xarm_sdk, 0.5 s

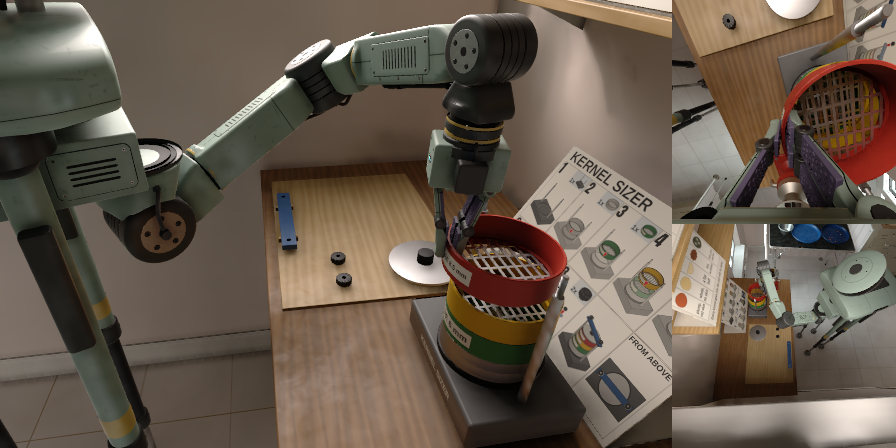R 552 -314 250, -3 2 -100, 82 -58 -3, 6. Base. Camera 176 -667 593, 42 73 -54, 87 -50 1
arm.set_servo_cartesian([552.4, -314.5, 249.9, -178.2, 0.1, 54.7])
arm.set_gripper_position(44)
base.move(0.0, 0.0, 0.0)

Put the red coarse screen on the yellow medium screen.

arm.set_servo_cartesian([570.0, -319.2, 239.6, -178.6, 0.2, 54.8])
arm.set_gripper_position(3)
base.move(-0.1, 0.1, 0.0)
